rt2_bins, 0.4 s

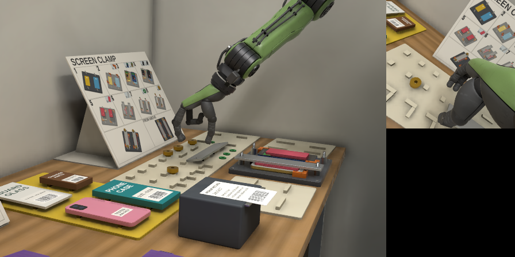R 279 -485 80, 3 2 -100, 58 -81 0, 53, tips 15 13 124, 24 81 125, 6 81 125, -10 41 66. Base. Camera 996 449 345, -59 -78 -20, -80 60 4

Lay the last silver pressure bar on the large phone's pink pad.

0 138 116 110 121 130 151 113 128 128 128 128 128 128 128 128 128 128 128 128 128 128 128
